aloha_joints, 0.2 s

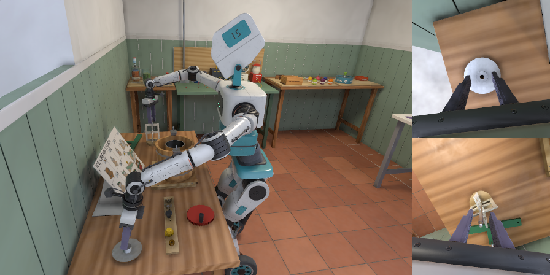R joints 109 44 -123 67 -70 78 -138, 562 -371 175, 0 0 -100, 41 91 0, 40. L joints 93 60 -121 54 111 -57 -12, 546 571 65, 21 0 -98, 0 -100 0, 52. Torso joints 321. Base. Camera 323 1286 823, -8 -90 -42, -100 7 4
[1.619, 1.050, -2.108, 0.939, 1.944, -0.986, -0.203, 0.41, 1.899, 0.763, -2.144, 1.178, -1.214, 1.359, -2.411, 0.31, 0.321, 0.000, 0.000, 0.000]

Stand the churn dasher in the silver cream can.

[1.618, 1.050, -2.108, 0.939, 1.944, -0.986, -0.203, 0.41, 1.899, 0.763, -2.144, 1.179, -1.214, 1.359, -2.411, 0.00, 0.321, 0.000, 0.000, 0.000]
